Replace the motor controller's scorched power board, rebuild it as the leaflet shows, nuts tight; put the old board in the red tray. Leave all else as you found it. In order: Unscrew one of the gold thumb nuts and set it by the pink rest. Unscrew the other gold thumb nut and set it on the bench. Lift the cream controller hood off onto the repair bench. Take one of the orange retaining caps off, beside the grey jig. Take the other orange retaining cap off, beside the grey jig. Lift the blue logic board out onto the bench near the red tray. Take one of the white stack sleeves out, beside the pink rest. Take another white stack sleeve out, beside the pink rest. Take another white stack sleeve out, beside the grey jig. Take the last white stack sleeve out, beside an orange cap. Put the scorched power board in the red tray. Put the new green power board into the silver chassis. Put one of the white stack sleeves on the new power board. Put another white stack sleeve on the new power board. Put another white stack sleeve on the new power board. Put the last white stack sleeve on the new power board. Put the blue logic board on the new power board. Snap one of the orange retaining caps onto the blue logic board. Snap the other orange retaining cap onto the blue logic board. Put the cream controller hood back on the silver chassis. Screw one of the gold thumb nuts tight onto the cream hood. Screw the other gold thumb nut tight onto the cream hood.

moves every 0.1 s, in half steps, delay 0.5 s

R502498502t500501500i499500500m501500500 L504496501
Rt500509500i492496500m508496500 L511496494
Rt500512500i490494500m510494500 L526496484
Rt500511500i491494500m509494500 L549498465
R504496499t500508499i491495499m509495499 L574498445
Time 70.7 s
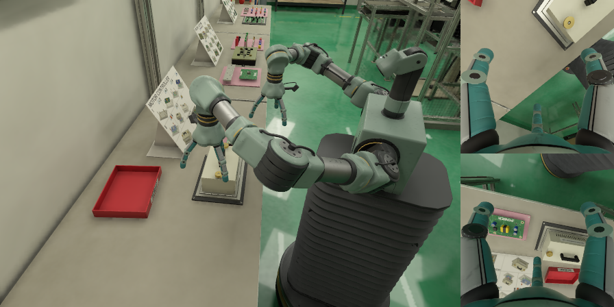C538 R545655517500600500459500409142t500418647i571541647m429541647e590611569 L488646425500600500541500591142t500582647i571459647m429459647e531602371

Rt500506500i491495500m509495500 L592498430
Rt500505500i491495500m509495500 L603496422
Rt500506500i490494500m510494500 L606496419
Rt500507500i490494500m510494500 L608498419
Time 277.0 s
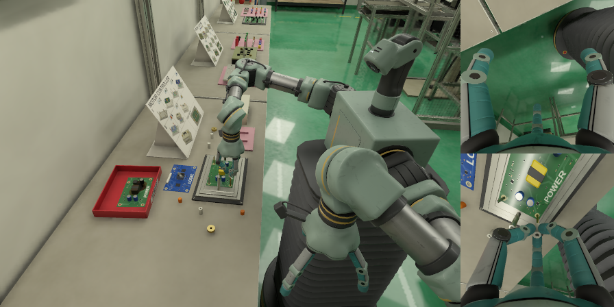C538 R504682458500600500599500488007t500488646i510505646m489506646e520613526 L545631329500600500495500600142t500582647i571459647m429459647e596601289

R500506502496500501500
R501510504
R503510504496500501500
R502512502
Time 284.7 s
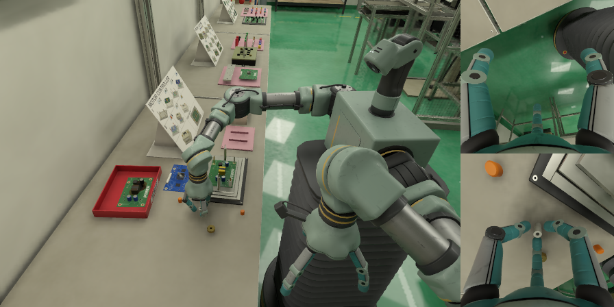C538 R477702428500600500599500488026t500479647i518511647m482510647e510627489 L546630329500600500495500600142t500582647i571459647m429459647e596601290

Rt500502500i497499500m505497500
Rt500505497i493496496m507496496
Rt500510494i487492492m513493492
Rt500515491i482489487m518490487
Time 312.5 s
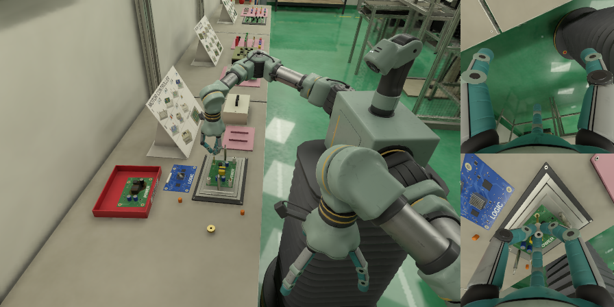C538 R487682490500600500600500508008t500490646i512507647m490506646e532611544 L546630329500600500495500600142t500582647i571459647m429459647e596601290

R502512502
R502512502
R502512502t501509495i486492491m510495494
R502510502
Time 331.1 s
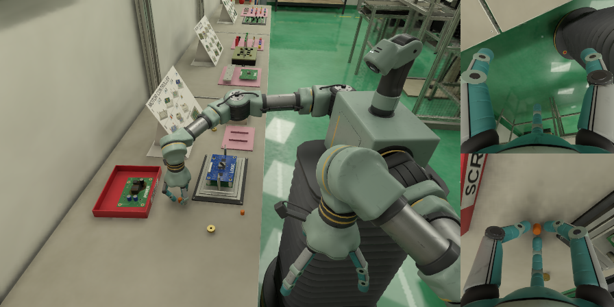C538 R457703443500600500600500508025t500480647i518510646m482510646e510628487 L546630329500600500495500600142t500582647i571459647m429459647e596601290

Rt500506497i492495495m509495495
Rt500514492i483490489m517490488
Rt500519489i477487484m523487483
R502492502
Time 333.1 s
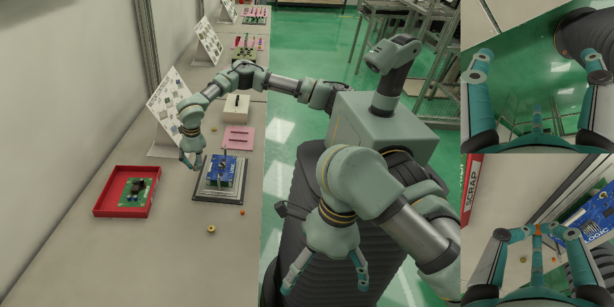C538 R471680465499600500600501508008t500489646i512507646m489506646e517611519 L546630329500600500495500600142t500582647i571459647m429459647e596601290

R522550535
R511542514
hold
hold
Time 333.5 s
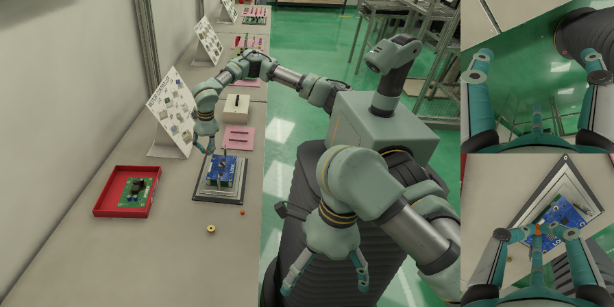C538 R482675483499600500600501508008t500489646i512507646m489506646e527607537 L546630329500600500495500600142t500582647i571459647m429459647e596601289

hold
hold
R502500500
R500504498
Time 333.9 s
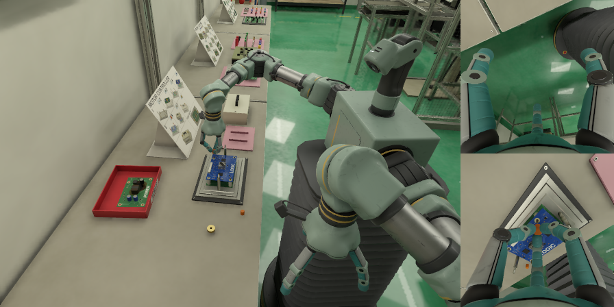C538 R487682491500600500600500508008t500489646i512507646m489506646e532611544 L546630329500600500495500600142t500582647i571459647m429459647e596601290

R500508498502500500500
R500508498
R502508500
R502508502
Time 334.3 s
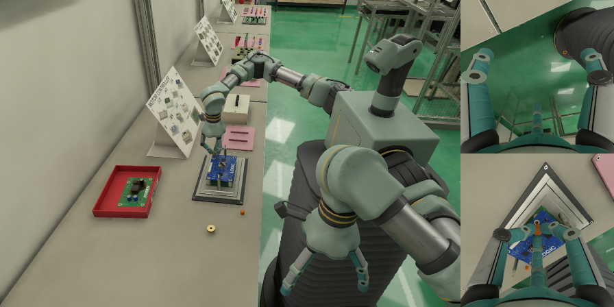C538 R487684491500600500600500508008t500489646i512507646m489506646e532612544 L546630329500600500495500600142t500582647i571459647m429459647e596601290

R502510502
R502510502
R502510502
R502510502
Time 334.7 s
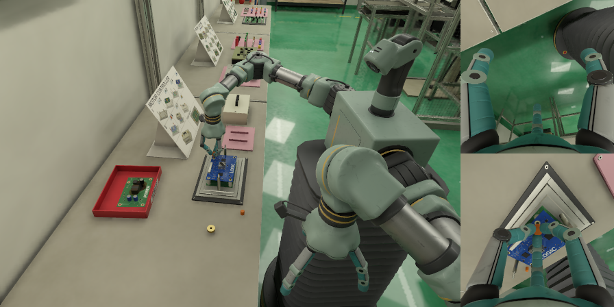C538 R487685490500600501600500508008t500489646i512507646m489506646e531613543 L546630329500600500495500600142t500582647i571459647m429459647e596601290

R502508502
hold
hold
R502504502i477489485m522489485
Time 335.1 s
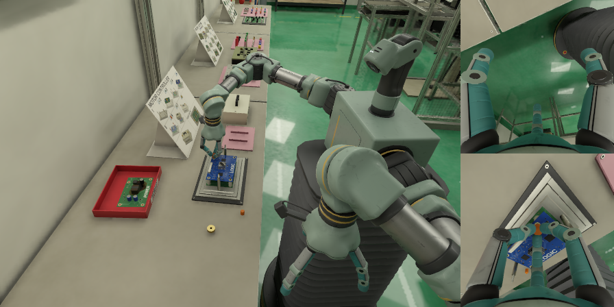C538 R487687490500600501600500508008t500489646i512507646m489506646e531614543 L546630329500600500495500600142t500582647i571459647m429459647e596601290

R502508502
R502510502
R502510502
R502510502
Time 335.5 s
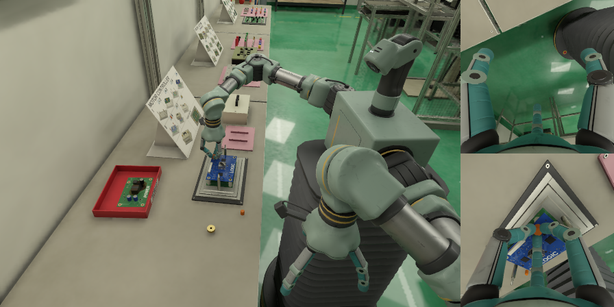C538 R487688490500600501600500508008t500489646i512507646m489506646e531615543 L546630329500600500495500600142t500582647i571459647m429459647e596601290

hold
hold
R504500501
R504492501
hold
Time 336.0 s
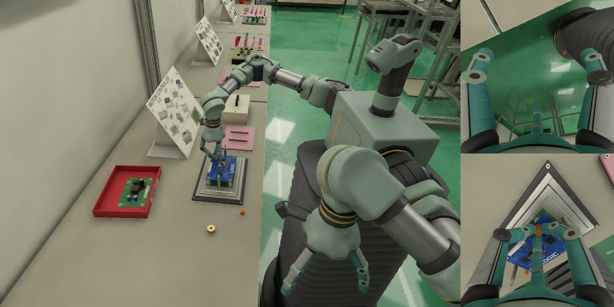C538 R487689490500600501600500508008t500489645i512507646m490506646e531615543 L546630329500600500495500600142t500582647i571459647m429459647e596601290

R504492501
hold
hold
hold
hold
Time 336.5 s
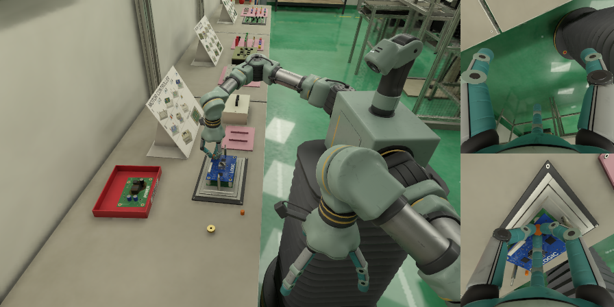C538 R487688490500600501600500508008t500489645i512507646m490506646e531615543 L545630329500600500495500600142t500582647i571459647m429459647e596601290

R502498502
hold
hold
hold
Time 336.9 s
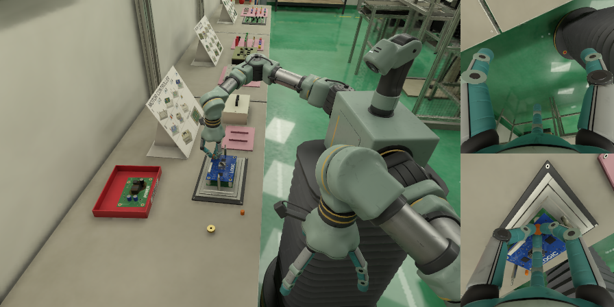C538 R487688490500600501600500508008t500489645i512507646m490506646e531614543 L546630329500600500495500600142t500582647i571459647m429459647e596601290

R502498502
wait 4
R502496502t500508496i488494494m512494494
R502494502t500499500i499500500m501500500
Rt500499500i501501500m499501500
R502494502t500498500i502501500m498501500
Rt500497499i503502499m497502499
Rt500494500i505503500m495503500
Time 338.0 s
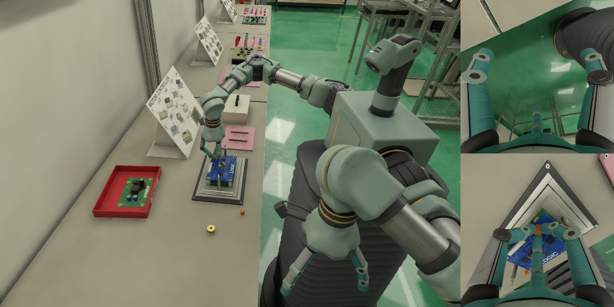C538 R487688490500600501600500508009t500489645i512507646m489506646e531615543 L546630329500600500495500600142t500582647i571459647m429459647e596601289

Rt500494500i504502500m495503500
hold
hold
Rt500499501
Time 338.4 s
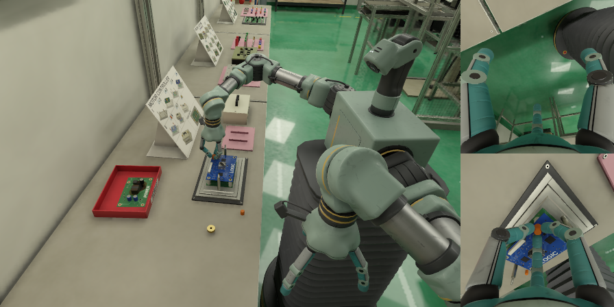C538 R487688490500600501600500508014t500486646i514508646m487508647e531614543 L546630329500600500495500600142t500582647i571459647m429459647e596601290

Rt500499501
hold
R502492502
R502482502
R504460499
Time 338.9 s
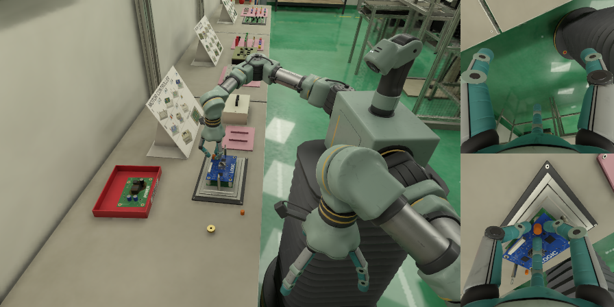C538 R487688490500600501600500508026t500479647i518510646m482511646e531614543 L546630329500600500495500600142t500582647i571459647m429459647e596601290

R506436497498502500500
R514426477498504500500
R529434444500506500500
R544456412500508500500
R553478392500508500500
R555494383500508500500
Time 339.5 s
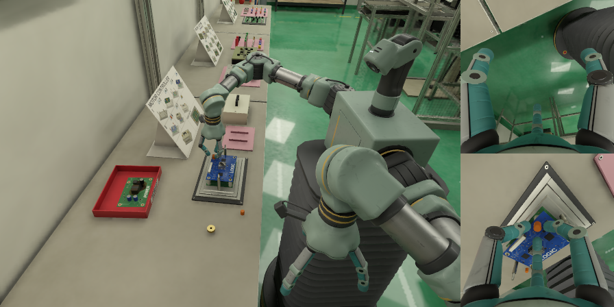C538 R487684490500600501600500508026t500479647i518510646m482511646e531613543 L546630329500600500495500600142t500582647i571459647m429459647e596601290

R557502381500508500500
R559504381500508500500
R561504382498508500500
R561504382498510498500
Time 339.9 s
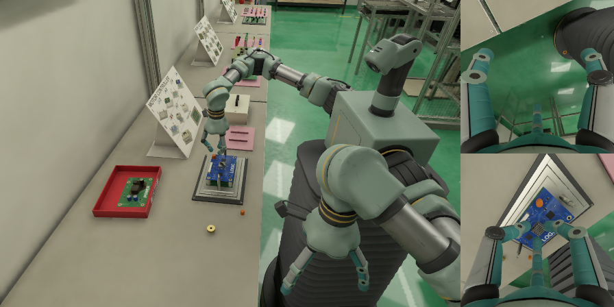C538 R491674480500600500600500504026t500479647i518510646m482511646e530607540 L546630329500600500495500600142t500582647i571459647m429459647e596601290

R559502383498510500500
R557508383498510498500
R556516385498508500500
R549540405498508500500
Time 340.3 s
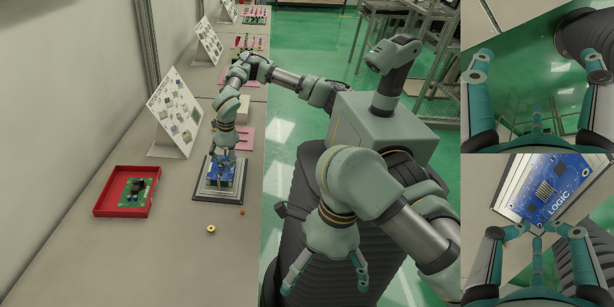C538 R501675460500600501600500499026t500479647i518510646m482511646e522608529 L546630329500600500495500600142t500582647i571459647m429459647e596601290

R534572438498508500500
R519588468
R507580491500506500500
R504554499
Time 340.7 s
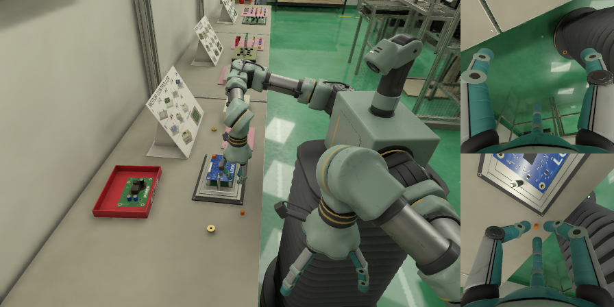C538 R510676440500600500600500494026t500479647i518510646m482511646e515609512 L546630329500600500495500600142t500582647i571459647m429459647e596601290

R503528504
hold
R502500502498500500500
hold
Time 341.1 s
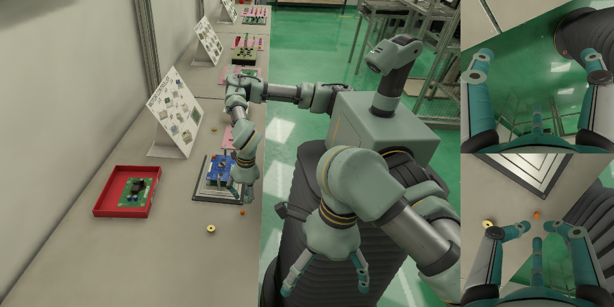C538 R516688429500600500599500489026t500479647i518510646m482511646e511618499 L546630329500600500495500600142t500582647i571459647m429459647e596601290

hold
hold
hold
R500510500
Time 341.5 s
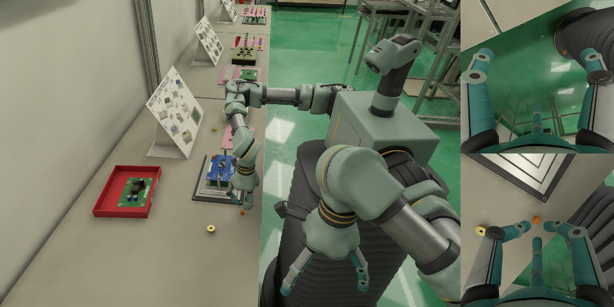C538 R516693429500600500599500488026t500479647i518510646m482511646e511623498 L546630329500600500495500600142t500582647i571459647m429459647e596601290

R500524500
R500538500
R500542500
R500538500
R500532502
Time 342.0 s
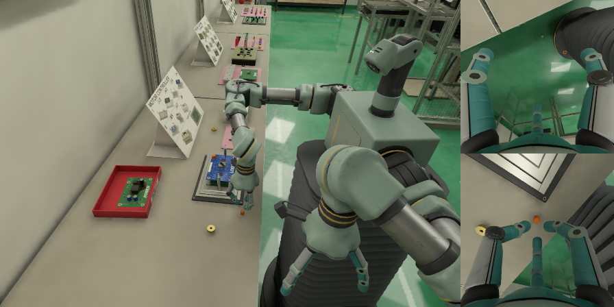C538 R516693429500600500599500488026t500479647i518510646m482511646e511623498 L546630329500600500495500600142t500582647i571459647m429459647e596601290

R502520502
hold
R502500502
hold
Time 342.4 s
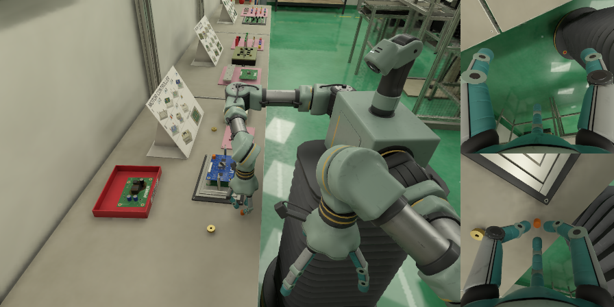C538 R515698428500600500599500488026t500479647i518510646m482511646e511627498 L546630329500600500495500600142t500582647i571459647m429459647e596601290

hold
hold
hold
R500498502
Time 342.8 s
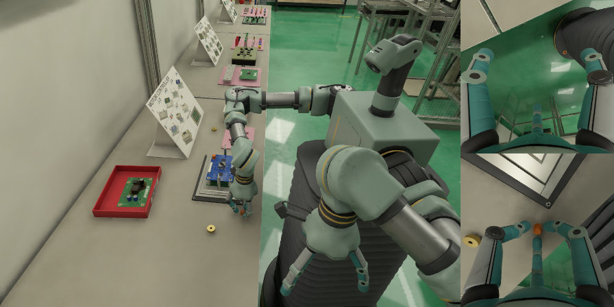C538 R515703428500600500599500488026t500479647i518510646m482511646e511630497 L546630329500600500495500600142t500582647i571459647m429459647e596601290

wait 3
Rt500504500i497499500m503498500
Rt500505500i497498500m504498500
Rt500505500
Rt500505500i497498500m504498500
Rt500505500i497498500m504498500
Rt500505500i497498500m504498500
Rt500505500i496498500m504497500
Rt500504498i496498498m504497498
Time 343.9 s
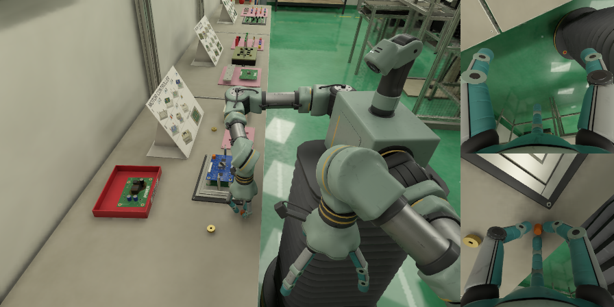C538 R515703428500600500599500488021t500482647i516510646m484509646e511630497 L546630329500600500495500600142t500582647i571459647m429459647e596601290

Rt500511494i487493492m513492492
Rt500517489i479488485m521488484
R502496502t500518489i477487484m523487483
R502484502m522488484
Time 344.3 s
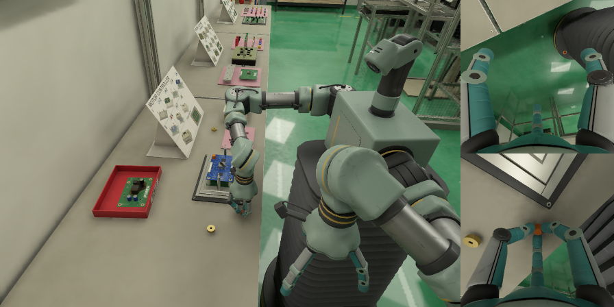C538 R515703428500600500599500488013t500487647i514508646m487508647e511630497 L546630329500600500495500600142t500582647i571459647m429459647e596601290

R500468502m521488485
R499440506
R497418517
R489404540
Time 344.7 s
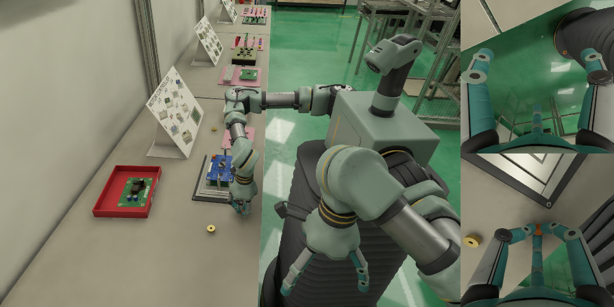C538 R515703428500600500599500488009t500489646i512507646m489506646e511630497 L546630329500600500495500600142t500582647i571459647m429459647e596601290

R479404566
R470410588
R466416599i478486484m522489485
R463420604
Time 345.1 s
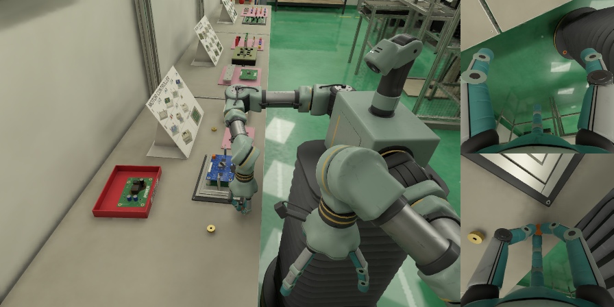C538 R515699428500600500599500488008t500490646i512507646m489506645e511627498 L546630329500600500495500600142t500582647i571459647m429459647e596601290

R464432601
R471480582
R479536558i476489484
R489566532
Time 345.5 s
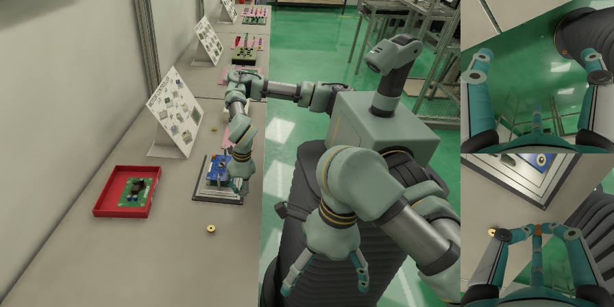C538 R512683437500600500599500488008t500490646i512507646m489506645e513616507 L546630329500600500495500600142t500582647i571459647m429459647e596601290

R494564515502500500500i476491485m519486486
R501540506
hold
hold
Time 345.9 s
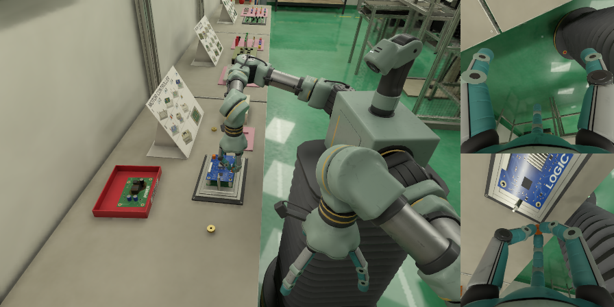C538 R505672454500600499599500488008t500490646i513505645m491508645e519608523 L546630329500600500495500600142t500582647i571459647m429459647e596601290

hold
Ri475491484m519485485
hold
R500498502
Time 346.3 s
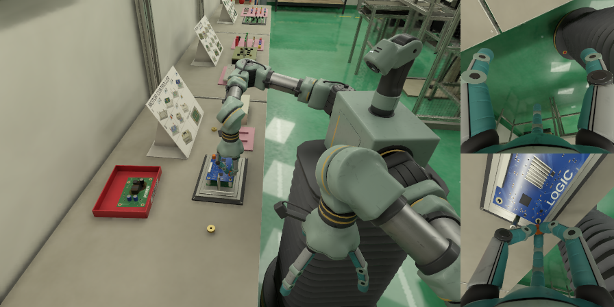C538 R504683457500600500599500488008t500490646i513505645m491508645e520614525 L545630329500600500495500600142t500582647i571459647m429459647e596601290

R499500504
R499502506
R499508506
R501510504
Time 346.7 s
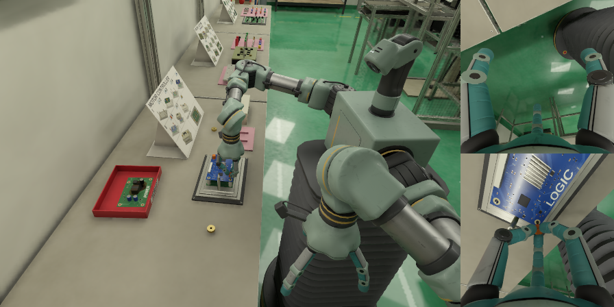C538 R504684458500600500599500488008t500490646i513505645m491508645e520615525 L546630329500600500495500600142t500582647i571459647m429459647e596601290

R502512502
R502512502t501516490i475491484
R502512502
R502510502
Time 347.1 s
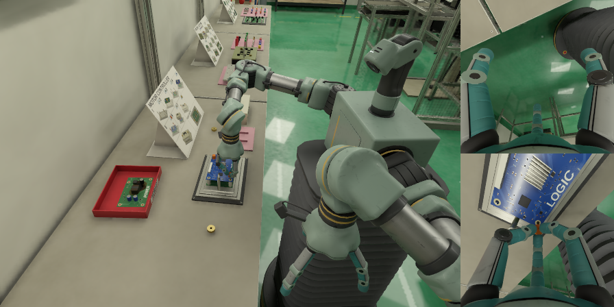C538 R504684458500600500599500488008t500490646i512506645m490507645e520615526 L546630329500600500495500600142t500582647i571459647m429459647e596601290

R500508502
Rt501513493i480490487m518490488
Rt501511494i484489490m518493490
R500498502t501512493i484487489m522494488
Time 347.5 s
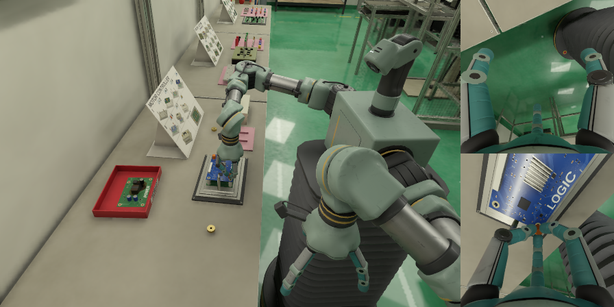C538 R504686458500600500599500488008t500490646i512506645m490507645e520616526 L546630329500600500495500600142t500582647i571459647m429459647e596601290

Rt501514492i483485487m525494486
Rt501515491i482484486m526494484
R500500502i482484486m526494484
R500504502i482483486m527494484
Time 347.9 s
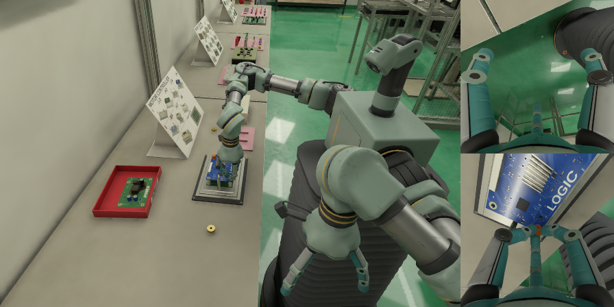C538 R504688458500600500599500488008t500491645i508510645m487502645e520617526 L546630329500600500495500600142t500582647i571459647m429459647e596601290

R500508502
R500510502m527495484
hold
hold
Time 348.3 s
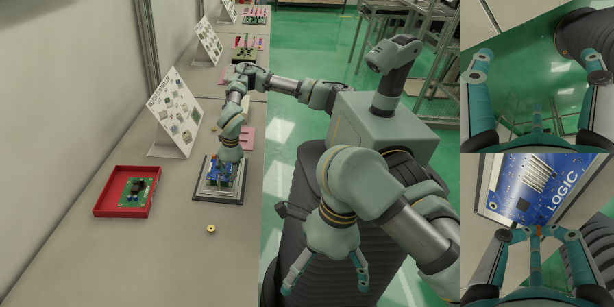C538 R504688458500600500599500488007t500491645i509510645m487503646e520617526 L546630329500600500495500600142t500582647i571459647m429459647e596601290

Rt500514492m526495485
R501510504
hold
hold
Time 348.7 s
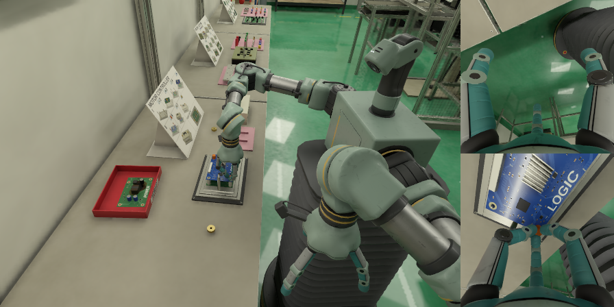C538 R504688458500600500599500488007t500491645i510508645m488504646e520618526 L546630329500600500495500600142t500582647i571459647m429459647e596601290

R503504504t500507496i489492494m513496493
R503498504t500501500i499500500m500499500
R503496504t500499500i501501500m499501500
Rt500498500i502501500m498501500
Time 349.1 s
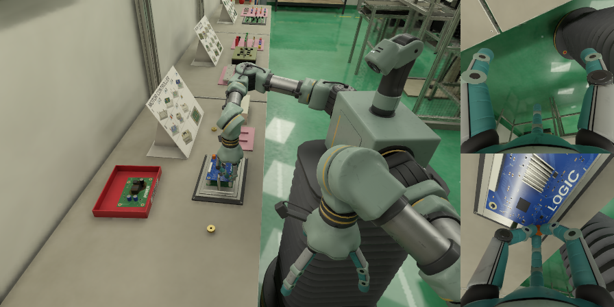C538 R503688458500600500599500488007t500491645i511508645m489505645e520618526 L546630329500600500495500600142t500582647i571459647m429459647e596601290

Rt500497500i503501500m498502500
Rt500493500i505502500m497503500
R502490502t500493500i505502500m497504500
R502482502i502500501m497503500
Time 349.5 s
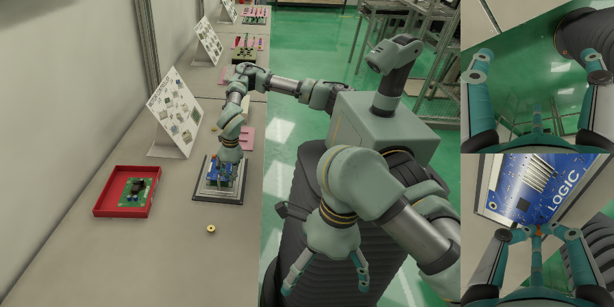C538 R504688458500600500599500488009t500490646i512508645m488505646e520618526 L546630329500600500495500600142t500582647i571459647m429459647e596601290

R504476499t500497501m499501501
R506476497
R506482497
hold
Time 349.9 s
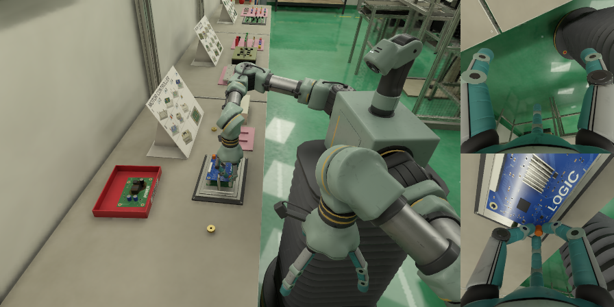C538 R503688458500600500599500488017t500486646i515510645m485507646e520617526 L546630329500600500495500600142t500582647i571459647m429459647e596601290

hold
hold
Rt500504500i497498500m505498500
Rt500505500i496498500m505497500
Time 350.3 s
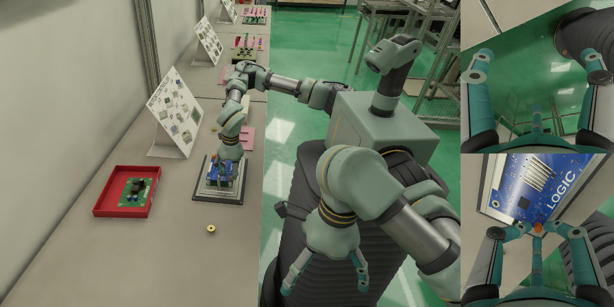C538 R504685458500600500599500488024t500481646i517510646m482510647e520616526 L546630329500600500495500600142t500582647i571459647m429459647e596601290

Rt500505500i496498500m505497499
Rt500505500i496498500m505497499
Rt500505500i496498500m505497500
Rt500505500i496498500m504498500
Rt500505500i496497500m504498500
